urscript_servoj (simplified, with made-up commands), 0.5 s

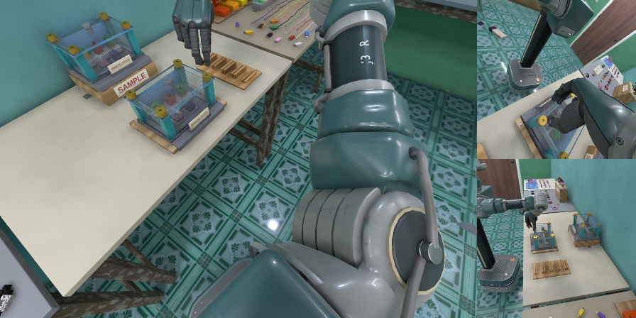R joints 120 47 -120 61 144 -111 -116, 519 -303 184, 1 1 -100, -68 73 0, 32, tips 14 23 124, 23 70 126, 6 70 125, -10 40 66, -21 39 59. Torso joints 526. Base. Head -41 57. Camera 107 -50 454, 41 -36 -84, -65 -76 0
servoj([2.0891, 0.8155, -2.1023, 1.0663, 2.5097, -1.9431, -2.0317])
rq_move(170)
set_thumb([0.014, 0.023, 0.124])
set_index([0.023, 0.070, 0.126])
set_middle([0.006, 0.070, 0.125])
set_ring([-0.010, 0.040, 0.066])
set_little([-0.021, 0.039, 0.059])
set_torso([0.526])
set_base([0.000, 0.000, 0.0000])
set_head([-0.7138, 0.9907])

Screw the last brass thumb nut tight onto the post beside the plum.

servoj([2.2583, 0.9576, -2.0825, 1.3659, 2.5550, -1.9307, -1.8227])
rq_move(169)
